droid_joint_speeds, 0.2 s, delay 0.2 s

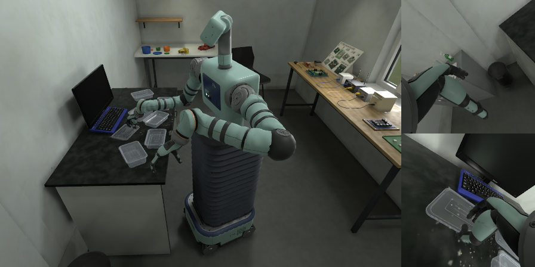R joints 8 30 -2 100 27 -89 90, 463 -412 43, 13 8 -99, 63 -78 2, 8, tips 14 23 90, 15 52 91, 5 36 62. L joints 38 91 -26 134 89 -84 83, 420 301 302, 0 0 -100, -100 0 0, 81, tips 13 10 103, 18 -89 104, 3 -90 105. Torso joints 281. Base. Camera 562 919 881, -33 -75 -57, -91 41 0

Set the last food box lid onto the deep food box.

[0.00, 0.00, 0.00, 0.00, 0.00, 0.00, 0.00, 0.92, 0.000, -0.004, 0.005, -0.004, 0.017, 0.006, 0.000, 0.003, 0.006, 0.00, 0.00, 0.00, 0.00, 0.00, 0.00, 0.00, 0.00, 0.000, 0.000, 0.000, 0.000, 0.000, 0.000, 0.000, 0.000, 0.000, 0.000, 0.000, 0.000, 0.00]
